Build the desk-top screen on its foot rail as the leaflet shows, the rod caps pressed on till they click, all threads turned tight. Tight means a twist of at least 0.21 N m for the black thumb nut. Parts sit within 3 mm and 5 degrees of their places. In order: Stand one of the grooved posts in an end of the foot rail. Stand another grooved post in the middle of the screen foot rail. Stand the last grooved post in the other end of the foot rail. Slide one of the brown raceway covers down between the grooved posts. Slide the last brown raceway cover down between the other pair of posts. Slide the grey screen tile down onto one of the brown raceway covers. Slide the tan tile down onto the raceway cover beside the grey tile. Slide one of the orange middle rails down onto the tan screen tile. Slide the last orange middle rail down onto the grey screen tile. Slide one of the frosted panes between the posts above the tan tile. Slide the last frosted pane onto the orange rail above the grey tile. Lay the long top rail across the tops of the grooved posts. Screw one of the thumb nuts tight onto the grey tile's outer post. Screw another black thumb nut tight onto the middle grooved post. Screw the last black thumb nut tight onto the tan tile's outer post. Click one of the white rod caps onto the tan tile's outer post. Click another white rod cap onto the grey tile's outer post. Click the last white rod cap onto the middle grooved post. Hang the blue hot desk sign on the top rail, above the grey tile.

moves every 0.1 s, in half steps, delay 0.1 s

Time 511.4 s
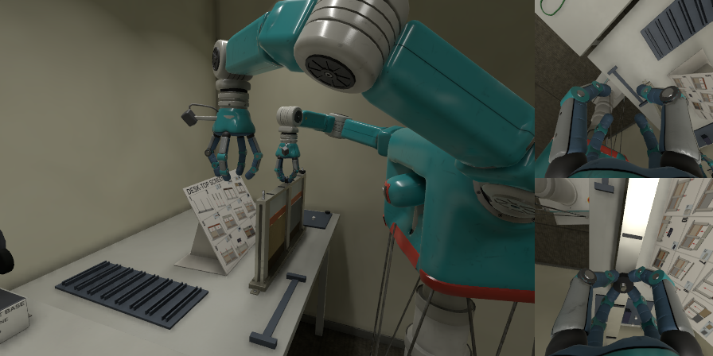C511 R513547495501600500458500591020t500482622i517500621m500515621r483500622e566499544 L478523392500600500404500527050t500532623i532500623m500468623r468500623e516474330

R499498497499592502500
R499498497500592500500
R499498497500590500500
R498498499499590502500
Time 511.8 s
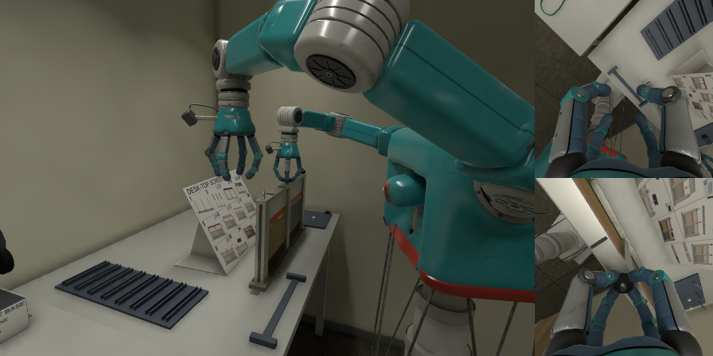C511 R513547495501600500518500598020t500482622i517500621m500516621r483500622e566499544 L478523392500600500404500527050t500532623i532500623m500468623r468500623e516474330

R498498499501592503500
R497498498502592501500
R497498498500592500500
R498498499499592502500
